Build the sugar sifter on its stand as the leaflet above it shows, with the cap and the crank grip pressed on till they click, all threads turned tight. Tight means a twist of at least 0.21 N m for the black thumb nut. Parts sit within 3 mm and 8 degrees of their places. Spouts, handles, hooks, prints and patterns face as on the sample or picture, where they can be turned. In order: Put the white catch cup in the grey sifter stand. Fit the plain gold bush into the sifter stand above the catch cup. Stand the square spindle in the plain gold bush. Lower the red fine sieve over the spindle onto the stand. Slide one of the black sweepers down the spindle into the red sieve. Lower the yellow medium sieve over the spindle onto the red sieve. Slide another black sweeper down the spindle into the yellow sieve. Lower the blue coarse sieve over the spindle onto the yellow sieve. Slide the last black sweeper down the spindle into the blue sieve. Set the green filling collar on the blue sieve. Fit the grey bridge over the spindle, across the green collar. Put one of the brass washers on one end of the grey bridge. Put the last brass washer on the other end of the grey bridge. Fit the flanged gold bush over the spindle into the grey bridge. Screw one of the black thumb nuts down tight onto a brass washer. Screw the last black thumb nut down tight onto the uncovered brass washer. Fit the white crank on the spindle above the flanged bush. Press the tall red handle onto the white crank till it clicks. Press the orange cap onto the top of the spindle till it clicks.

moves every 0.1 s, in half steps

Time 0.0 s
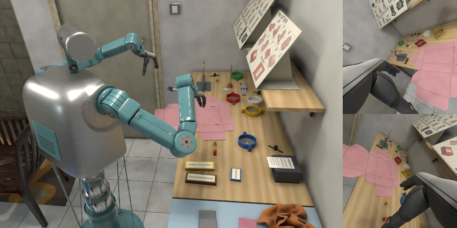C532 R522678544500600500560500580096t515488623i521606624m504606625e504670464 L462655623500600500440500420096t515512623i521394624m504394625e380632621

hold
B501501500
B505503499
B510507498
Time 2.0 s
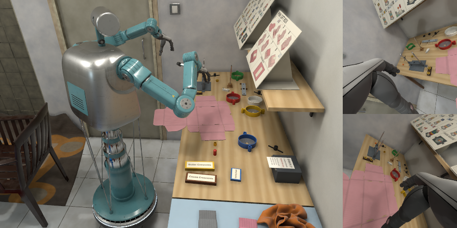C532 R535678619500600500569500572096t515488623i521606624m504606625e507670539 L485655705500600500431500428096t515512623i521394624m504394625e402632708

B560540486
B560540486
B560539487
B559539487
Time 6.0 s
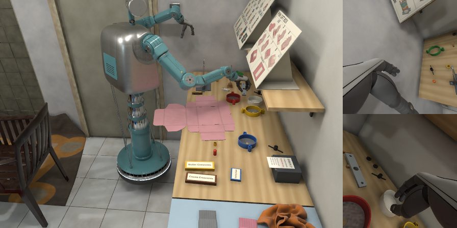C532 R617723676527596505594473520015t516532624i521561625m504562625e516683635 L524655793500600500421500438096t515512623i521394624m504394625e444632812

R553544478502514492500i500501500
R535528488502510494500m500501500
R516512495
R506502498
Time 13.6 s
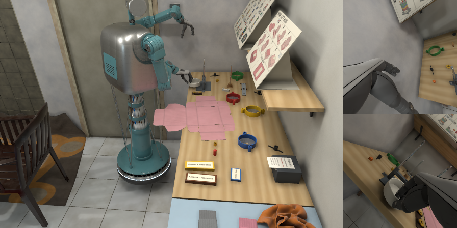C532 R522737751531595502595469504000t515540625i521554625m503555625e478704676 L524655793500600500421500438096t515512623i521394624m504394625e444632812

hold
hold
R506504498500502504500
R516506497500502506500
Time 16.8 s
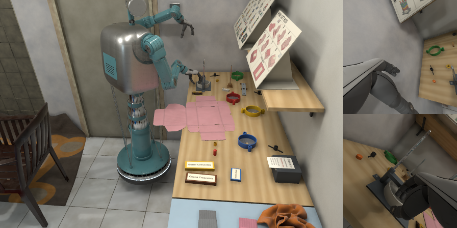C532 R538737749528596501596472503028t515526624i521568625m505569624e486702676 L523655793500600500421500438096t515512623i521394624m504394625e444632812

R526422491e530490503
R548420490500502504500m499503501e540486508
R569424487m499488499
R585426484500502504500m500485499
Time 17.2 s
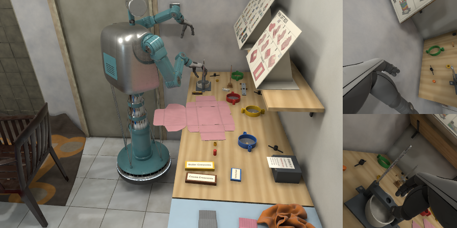C532 R548721747526597501597474502033t515526624i521568625m504579627e494700677 L524655793500600500421500438096t515512623i521394624m504394625e444632812

R589426482m500489499
R591428482500502502500
R587432480500502504500e568458507
R576440467500502504500e562462491
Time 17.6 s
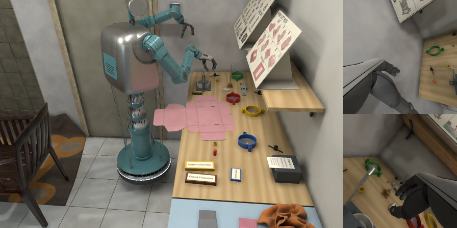C532 R566706744523597500597477501028t515526624i521568625m504568626e507693680 L524655793500600500421500438096t515512623i521394624m504394625e444632812

R558452449500504504500e543476476
R533472423502504504500e520496453
R512488404502504506500e505510430
R501500390500504506500
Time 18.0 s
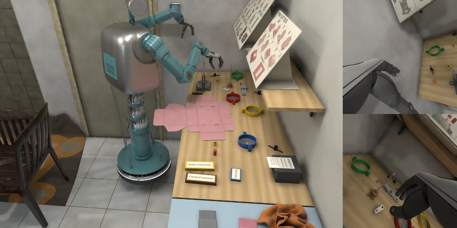C532 R575699729520598500598480499028t515526624i521568625m504568626e512691670 L524655793500600500421500438096t515512623i521394624m504394625e444632812

R497502386500504506500
R495502384500504506500
R495502386500504506500
R495504386500506508500
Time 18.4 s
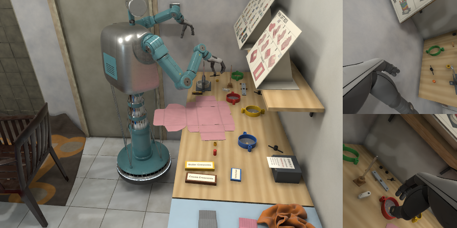C532 R574699705516599500599484496028t515526624i521568625m504568625e509693652 L524655793500600500421500438096t515512623i521394624m504394625e444632812

R495504384500506508500
R495502384498504506500
R495502386498504506500e466486414
R493504386500504506500
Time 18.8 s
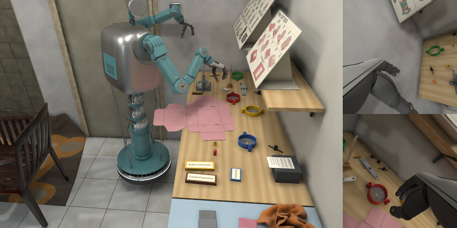C532 R573700680511599499599489493028t515526624i521568625m504568625e503692634 L524655793500600500421500438096t515512623i521394624m504394625e444632812

R493506386500504506500
R487514387500504506500
R483520389
R479524389500502502500
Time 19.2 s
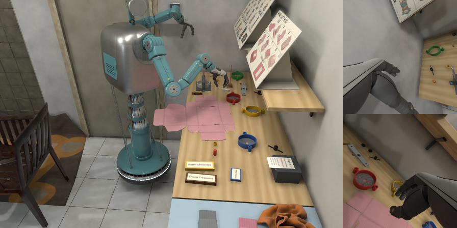C532 R571703657507600500599493491028t515526624i521568625m504568625e491689620 L524655793500600500421500438096t515512623i521394624m504394625e444632812

R475528389
R475530391498502502500
R475530391
R475530391
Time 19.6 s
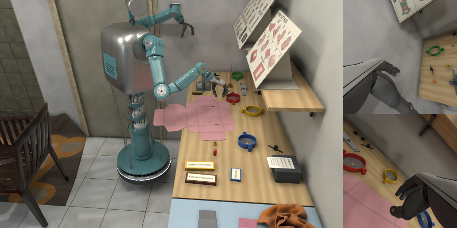C532 R566709634506600499599494490028t515526624i521568625m504568625e475688612 L524655793500600500421500438096t515512623i521394624m504394625e444632812

R475530391500502502500
R475530391
R475532393
R473530393
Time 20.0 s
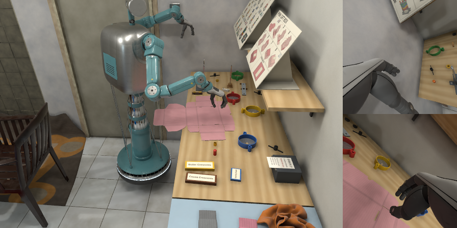C532 R561715611505600500599495489028t515526624i521568625m504568625e464685608 L524655793500600500421500438096t515512623i521394624m504394625e444632812

R473530391
R475530391500502502500
R475530391
R475530393
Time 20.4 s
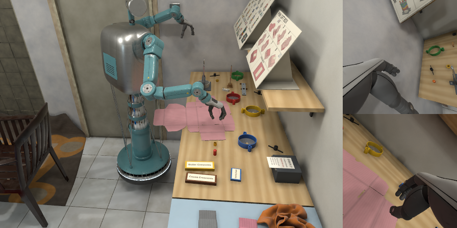C532 R556721588504600500599496489028t515526624i521568625m504568625e460680604 L524655793500600500421500438096t515512623i521394624m504394625e444632812

R475530393
R477528397498502502500
R478526403
R481520425
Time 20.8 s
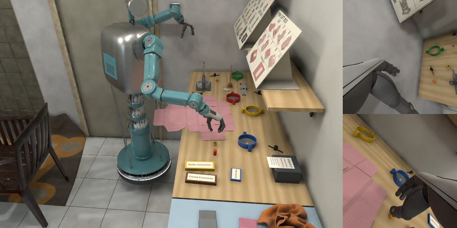C532 R551727566504600500599496488028t515526624i521568625m504568625e463676601 L524655793500600500421500438096t515512623i521394624m504394625e444632812

R488514451
R495506478
hold
R500500500
hold
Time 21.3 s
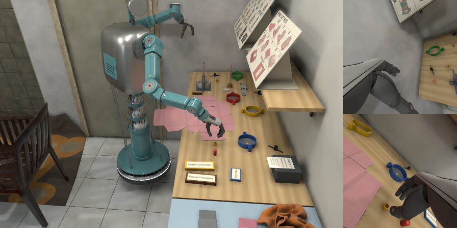C532 R550729559504600499599496488028t515526624i521568625m504568625e465675600 L524655793500600500421500438096t515512623i521394624m504394625e444632812

hold
R502512500
R504524500
R506538500
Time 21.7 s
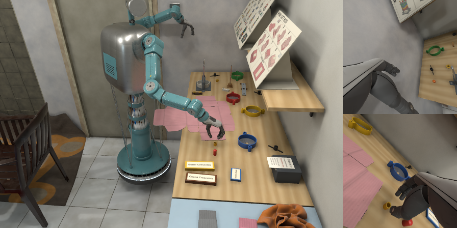C532 R550732559503600499599497488028t515526624i521568625m504568625e466676600 L524655793500600500421500438096t515512623i521394624m504394625e444632812

R506546500
R504546500
R504538500
R502528500
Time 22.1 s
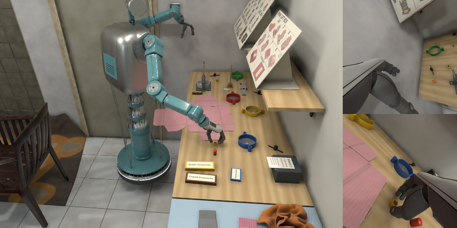C532 R551741559503600499599497488028t515526624i521568625m504568625e470678602 L524655793500600500421500438096t515512623i521394624m504394625e444632812

R500520500
R500510500
hold
hold
Rt500501500i500497500m500497500
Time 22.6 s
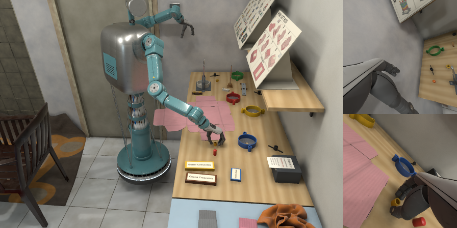C532 R551743559503600499599496488028t515526624i521568625m504568626e471679603 L524655793500600500421500438096t515512623i521394624m504394625e444632812

Rt500504500i500495500m500495500
Ri500495500m500494500
Rt500504500i500495500m500494500
Rt500504500i500495500m500494500
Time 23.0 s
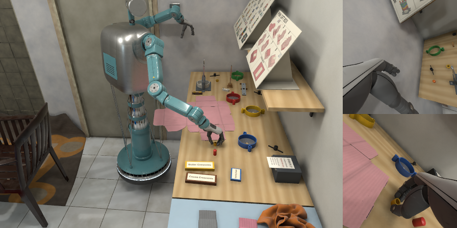C532 R551743559503600499599496488017t515530624i521562626m504561626e471679603 L524655793500600500421500438096t515512623i521394624m504394625e444632812

Rt500504500i500495500m500494500
Rt500504500i500494500m500494500
Rt500501500i500499500m500499500
Rt500506498i500496498m500499498
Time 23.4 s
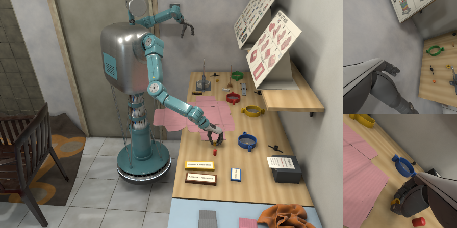C532 R551743559503600499599496488012t515531625i521559626m504557626e471679603 L524655793500600500421500438096t515512623i521394624m504394625e444632812

Rt501512496i500494497m500497497
Rt501515495i499491496m500495497
hold
hold
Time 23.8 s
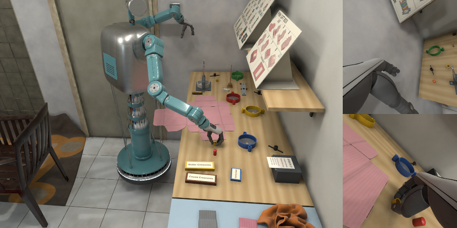C532 R551743559503600499599497488010t515533624i521558625m504557625e471679603 L524655793500600500421500438096t515512623i521394624m504394625e444632812

R500482502i500491497
R504466510
R511454533502498500500
R519454561502496500500
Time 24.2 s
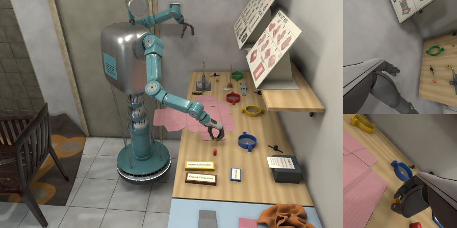C532 R552736564503600500599497489010t515533624i521558625m503557625e468678602 L524655793500600500421500438096t515512623i521394624m504394625e444632812

R526462587500496500500
R529472603500496500500
R533478612500494500500
R535480614
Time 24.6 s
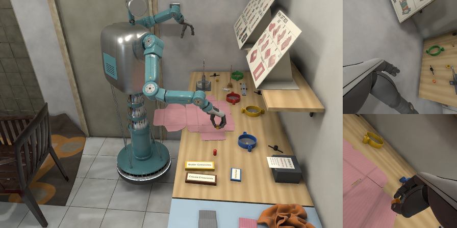C532 R558730586503600499600497492010t515533624i521558625m503557625e463681604 L524655793500600500421500438096t515512623i521394624m504394625e444632812

R533480612502496500500
R533478612502494500500
R533478612502494500500
R533478612500494500500
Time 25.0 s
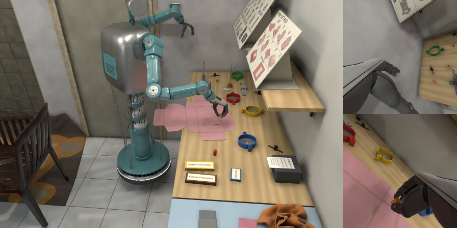C532 R565725609503600500600497495010t515533624i521558625m503557625e467685608 L524655793500600500421500438096t515512623i521394624m504394625e444632812

R533480612500494500500
R533480612
R533478612502496500500
R535478612502494500500
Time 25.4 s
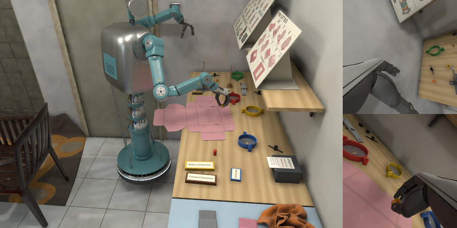C532 R571721633503600500600497499010t515533624i521558625m503557625e476689614 L524655793500600500421500438096t515512623i521394624m504394625e444632812

R533478610502494500500
R533478610500494500500
R529480611
R523482613500496500500
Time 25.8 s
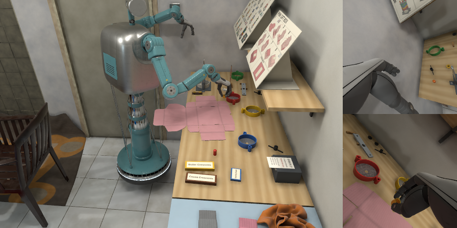C532 R578717656503600500600497502010t515533624i521558625m503557625e489692622 L524655793500600500421500438096t515512623i521394624m504394625e444632812

R511484615502494500500
R501484616
R495486618500496500500
R493488618500496500500
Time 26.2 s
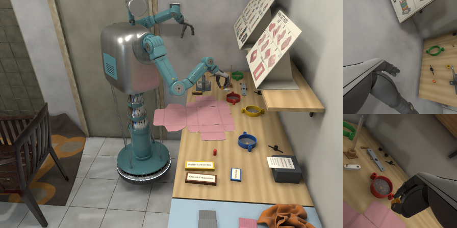C532 R577714681503600499600497505010t515533624i521558625m503557625e499694634 L524655793500600500421500438096t515512623i521394624m504394625e444632812

R493488618
R493488618502496500500
R491488616
R491488616500496500500
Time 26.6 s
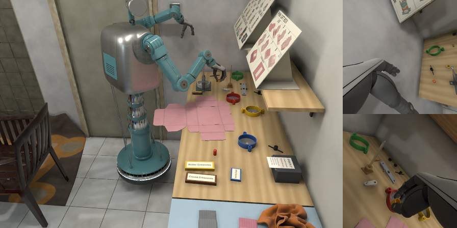C532 R575711705503600500600497507010t515533624i521558625m503557625e505695651 L524655793500600500421500438096t515512623i521394624m504394625e444632812

R493488618500496500500
R493488618500496500500
R493488618502496500500
R491490614502496500500
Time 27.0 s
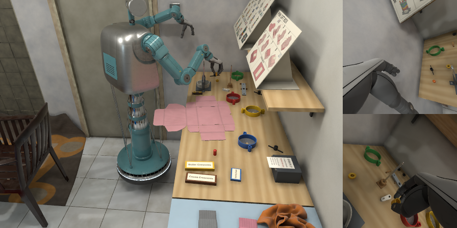C532 R574709730503600500599497510010t515533624i521558625m503557625e509693671 L524655793500600500421500438096t515512623i521394624m504394625e444632812

R479500603500496498500e517476559
R462514588500496498500e519480531
R441534561502496500500e506496504
R422552541502496500500e484514491
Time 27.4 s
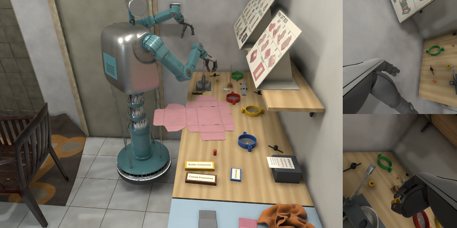C532 R564713746504600500599496513010t515533624i521558625m503557625e512689679 L524655793500600500421500438096t515512623i521394624m504394625e444632812

R423564525500496500500e468524489
R437564519e474520491
R463552512502498502500e493508488
R486538503e500502490
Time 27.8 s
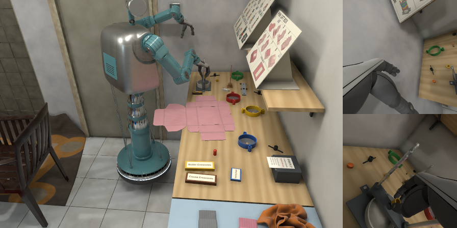C532 R553725750503600500599497514010t515533624i521558625m503557625e507693676 L524655793500600500421500438096t515512623i521394624m504394625e444632812

R498520500e500500496
hold
hold
hold
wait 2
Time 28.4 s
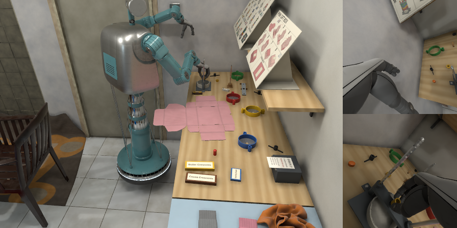C532 R553727749503600501599497514010t515533624i521558625m503557625e507693676 L524655793500600500421500438096t515512623i521394624m504394625e444632812

R498500500498500498500
R498504502
R498506502
R498506502
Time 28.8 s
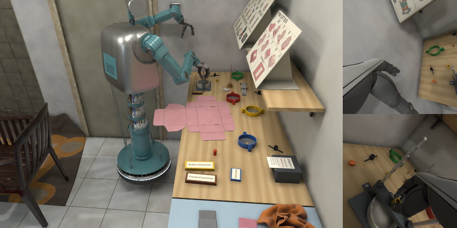C532 R552727750504600500599496514010t515533624i521558625m503557625e507693676 L524655793500600500421500438096t515512623i521394624m504394625e444632812

R498506500
R500506500
R500506500
R500506500
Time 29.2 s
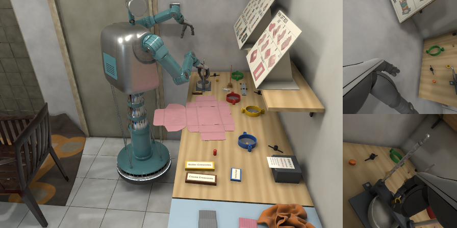C532 R552729750504600500599496514010t515533624i521558625m503557625e507693676 L524655793500600500421500438096t515512623i521394624m504394625e444632812

R500506500
R500508500
hold
R500504500
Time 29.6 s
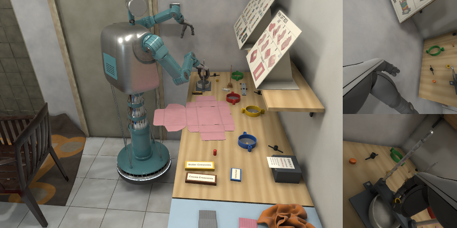C532 R552730750504600500599496514010t515533624i521558625m503557625e506694676 L524655793500600500421500438096t515512623i521394624m504394625e444632812

hold
hold
Rt501510497i499492497m501497499
Rt500503499i500497499m500499500
Rt500499500i500501500m500501500
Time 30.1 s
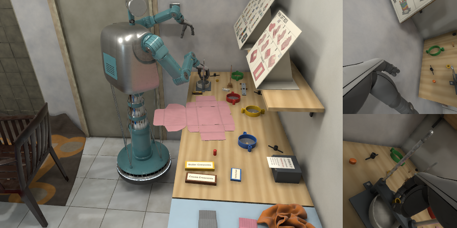C532 R552730750504600500599496514011t515533624i521558625m504558625e506694676 L524655793500600500421500438096t515512623i521394624m504394625e444632812

Rt500499500
Rt500499500i500502500m500502500
Rt500498500i500503500m500503500
R500500500t500497500i500504500m500504500
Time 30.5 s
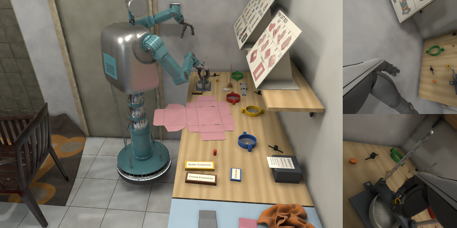C532 R552730750504600500599496514015t515530624i522560625m504560625e506694676 L524655793500600500421500438096t515512623i521394624m504394625e444632812

Ri500504500
Rt501500500i500503500
Rt500501500i500501500
R500498500i500501500m500502500
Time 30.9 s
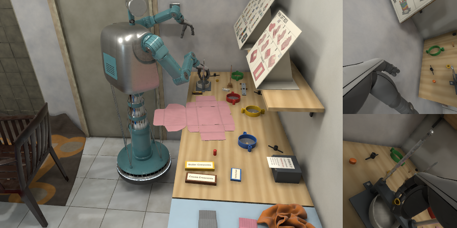C532 R552730750504600500599496514020t515529624i522564625m504563625e506694676 L524655793500600500421500438096t515512623i521394624m504394625e444632812

R500484500t500499500
R500470500t500499500m500502500
R500462500
R500464500
